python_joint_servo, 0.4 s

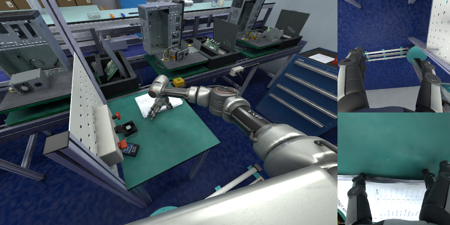R joints 71 13 -88 64 74 -80 -59, 694 -116 16, 0 0 -100, -36 93 0, 126, tips 0 -75 145, 23 98 133, 0 74 147, -23 98 133. L joints 2 118 21 109 124 -101 117, 421 521 466, 0 0 -100, 0 -100 0, 126, tips 0 76 145, 23 -74 147, 0 -74 147, -23 -74 147. Torso joints 640. Base. Head -14 48. Camera 126 -19 646, 65 -16 -74, -24 -97 0
right.servo_j([1.239, 0.224, -1.539, 1.116, 1.295, -1.391, -1.024])
right.gripper.move(0.126)
right.move_thumb(0.000, -0.075, 0.145)
right.move_index(0.023, 0.098, 0.133)
right.move_middle(0.000, 0.074, 0.147)
right.move_ring(-0.023, 0.098, 0.133)
left.servo_j([0.034, 2.059, 0.370, 1.894, 2.172, -1.755, 2.036])
left.gripper.move(0.126)
left.move_thumb(0.000, 0.076, 0.145)
left.move_index(0.023, -0.074, 0.147)
left.move_middle(0.000, -0.074, 0.147)
left.move_ring(-0.023, -0.074, 0.147)
torso.move(0.640)
base.move(0.000, 0.000, 0.000)
head.move(-0.243, 0.839)

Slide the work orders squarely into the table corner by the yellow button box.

right.servo_j([1.254, 0.251, -1.542, 1.183, 1.302, -1.408, -0.989])
right.gripper.move(0.119)
right.move_thumb(0.000, -0.067, 0.145)
right.move_index(0.023, 0.102, 0.129)
right.move_middle(0.000, 0.066, 0.147)
right.move_ring(-0.023, 0.103, 0.129)
left.servo_j([0.036, 2.059, 0.369, 1.896, 2.172, -1.755, 2.038])
head.move(-0.241, 0.839)
